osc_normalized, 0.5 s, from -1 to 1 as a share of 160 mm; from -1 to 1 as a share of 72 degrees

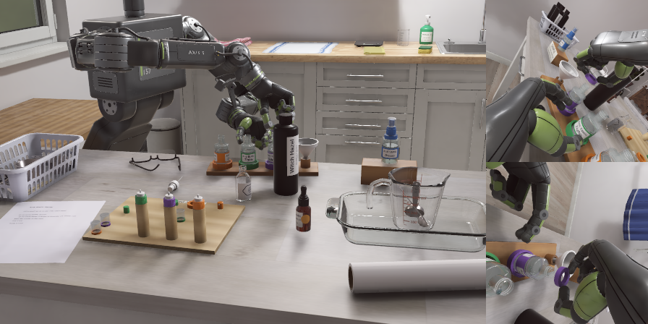R 613 -101 113, 50 -32 -80, 28 94 -20, 12, tips 18 28 107, 18 64 108, 6 45 65, -10 42 58, -22 41 53. L 504 -74 64, 40 -88 -25, -91 -42 0, 50, tips 15 -15 125, 23 -79 126, 6 -79 125, -10 -41 66, -21 -39 60. Base. Camera 1337 -1301 512, -55 77 -32, 82 57 -3

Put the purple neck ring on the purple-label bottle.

[-0.049, -0.002, -0.036, 0.000, 0.000, 0.000, 0.84, 0.000, 0.000, 0.000, 0.000, 0.000, 0.000, 0.000, 0.000, 0.000, 0.000, 0.000, 0.000, 0.000, 0.000, 0.000, -0.002, 0.000, -0.001, 0.000, 0.000, 0.000, -0.04, 0.000, 0.000, 0.000, 0.000, 0.000, 0.000, 0.000, 0.000, 0.000, 0.000, 0.000, 0.000, 0.000, 0.000, 0.000, 0.000, 0.000, 0.000]
